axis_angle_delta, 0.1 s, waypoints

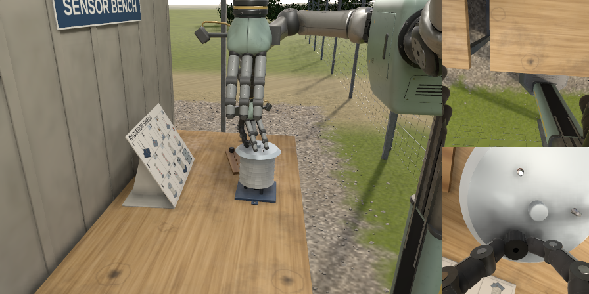R 491 -184 206, -1 4 -100, -62 78 4, 17, tips 0 -18 144, 23 86 142, 0 17 146, -23 86 142. L 449 353 496, 0 0 -100, 0 -100 0, 126, tips 0 76 145, 23 -74 147, 0 -74 147, -23 -74 147. Base. Camera 396 996 660, 15 -91 -38, -99 -16 0

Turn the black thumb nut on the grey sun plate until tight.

right position: -0.1 0.0 0.1; rotation: 0.00 0.00 -1.00 28.4; gripper: 0.2; thumb: 0.0 3.2 -1.8; index: 0.0 -0.3 0.1; middle: 0.0 -4.7 -3.3; ring: 0.0 -0.2 0.1
left position: 0.0 0.0 0.0; rotation: 0.96 -0.19 0.20 0.3
base: 0.0 0.1 0.0
